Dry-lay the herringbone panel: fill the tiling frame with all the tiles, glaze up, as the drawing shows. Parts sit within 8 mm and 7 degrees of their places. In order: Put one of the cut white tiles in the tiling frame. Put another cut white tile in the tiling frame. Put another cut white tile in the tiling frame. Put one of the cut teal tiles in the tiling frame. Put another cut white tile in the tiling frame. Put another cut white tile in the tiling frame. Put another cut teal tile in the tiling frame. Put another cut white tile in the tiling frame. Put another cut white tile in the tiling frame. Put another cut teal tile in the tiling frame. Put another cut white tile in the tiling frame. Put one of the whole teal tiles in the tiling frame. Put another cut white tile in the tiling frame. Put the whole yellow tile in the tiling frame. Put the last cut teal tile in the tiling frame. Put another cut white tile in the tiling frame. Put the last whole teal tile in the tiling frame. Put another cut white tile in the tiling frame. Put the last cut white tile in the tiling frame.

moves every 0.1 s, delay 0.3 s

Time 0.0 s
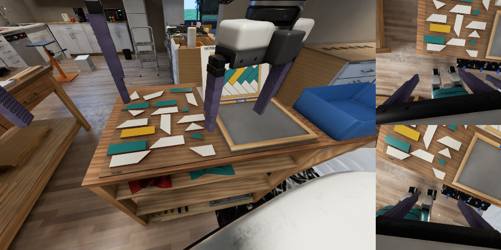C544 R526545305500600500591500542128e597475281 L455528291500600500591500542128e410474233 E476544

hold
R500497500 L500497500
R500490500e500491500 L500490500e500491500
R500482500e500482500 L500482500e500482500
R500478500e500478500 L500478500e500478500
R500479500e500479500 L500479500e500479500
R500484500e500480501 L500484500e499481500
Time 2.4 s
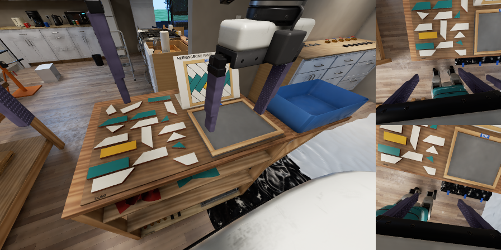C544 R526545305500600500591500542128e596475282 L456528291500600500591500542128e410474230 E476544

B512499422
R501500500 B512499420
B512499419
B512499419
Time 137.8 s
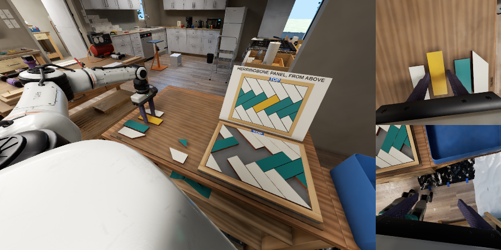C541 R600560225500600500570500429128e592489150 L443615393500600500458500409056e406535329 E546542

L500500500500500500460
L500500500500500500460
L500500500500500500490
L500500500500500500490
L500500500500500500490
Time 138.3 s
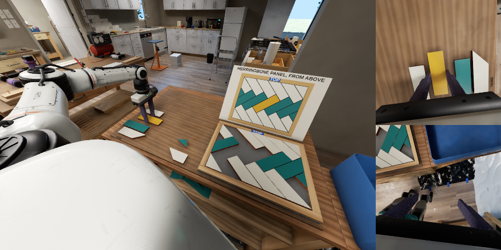C541 R600560225500600500570500429128e592489150 L443615394500600500458500409047e406535329 E546542

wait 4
L500489500
L501477499
L508470496500499500500
L516470492500497500500
L530475486500495500500
L542481479500493500500
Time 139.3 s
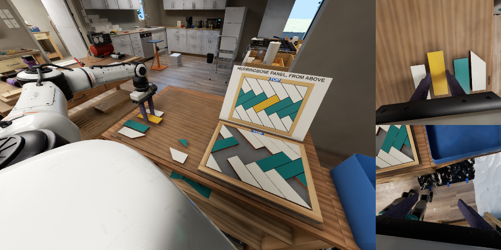C542 R600560225500600500570500429128e592489150 L443610393500600500458500409047e405534329 E546542

Re500500499 L551488474500491500500e513491509
L557493471499490500500
L559495471499490499500
L559499470499490499500
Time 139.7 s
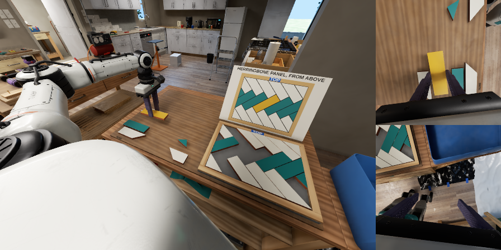C542 R600560225500600500570500429128e592489150 L455600387500600501465500406047e406533330 E546542

L559500471500489499500
L559500470500489500500
L559499470500490499500e539488514
L558499470500490499500e543487512
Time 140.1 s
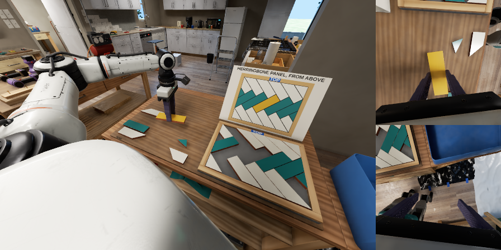C542 R600560225500600500570500429128e592489150 L480598375500600500479500402047e416529336 E546542

L558499470499489499500
L558500471499489500500
L559500471500490499500
L559499471500490499500e554494500
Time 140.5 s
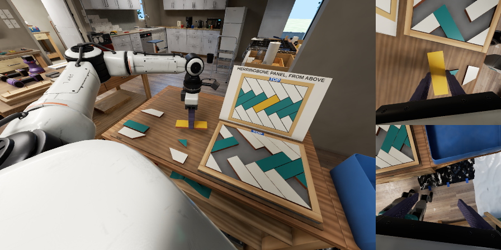C542 R600560225500600500570500429128e592489150 L506598362500600501495501400047e434524342 E546542

L558499470500489499500e556493495
L558500471500489499500e557497491
L557504471500490500500e556500486
L556508472500491499500
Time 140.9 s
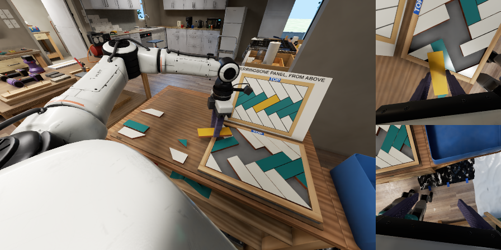C542 R600560225500600500570500429128e592489150 L531598350500600500511500401047e457522345 E546542

L549515475501492499500
L542518479501493499500
L530517486500495499500
L519512492500496499500
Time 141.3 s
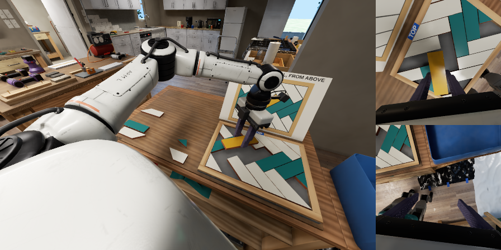C541 R600560225500600500570500429128e592489150 L556600337499600499526500403047e483522339 E546542

L508506497
hold
hold
hold
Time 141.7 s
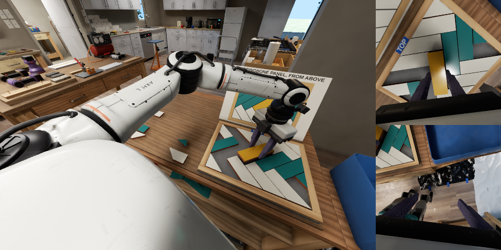C541 R600560225500600500570500429128e592489150 L570607330500600500534500406047e496527332 E546542

L500499500
L500500500
L500502500
L500505500
L500507500
